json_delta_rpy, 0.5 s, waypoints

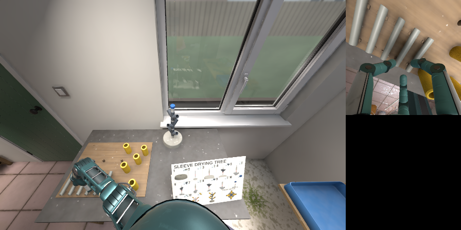R 271 523 101, 0 0 -100, 15 -99 0, 39, tips 0 -28 153, 24 14 152, -24 14 152. Base. Head 8 43. Camera 112 12 877, 72 10 -68, 14 -99 0

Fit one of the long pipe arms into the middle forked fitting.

{"arm": {"position": {"x": 0.2, "y": -0.5, "z": -34.6}, "rotation": {"roll": 0.0, "pitch": 0.0, "yaw": 0.1}, "index": {"index_x": 0.1, "index_y": -0.1, "index_z": -0.1}, "middle": {"middle_x": -0.2, "middle_y": 0.0, "middle_z": 0.1}}, "head": {"pan": 0.1, "tilt": 0.0}}
